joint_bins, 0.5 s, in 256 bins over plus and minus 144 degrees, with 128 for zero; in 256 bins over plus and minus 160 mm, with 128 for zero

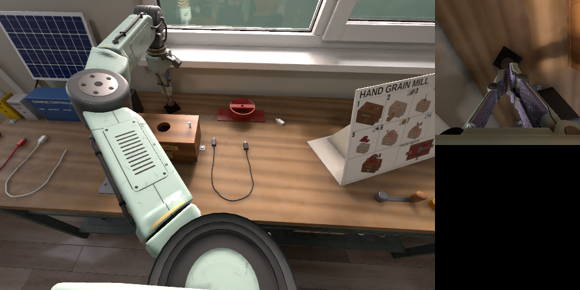R joints -47 105 99 52 -107 -92 -74, 849 246 900, 0 0 -100, -94 33 0, 7. Torso joints 618. Base. Camera 231 4 1340, 61 4 -79, 6 -100 0

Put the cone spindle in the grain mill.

128 129 128 127 128 127 128 0 128 128 128 128
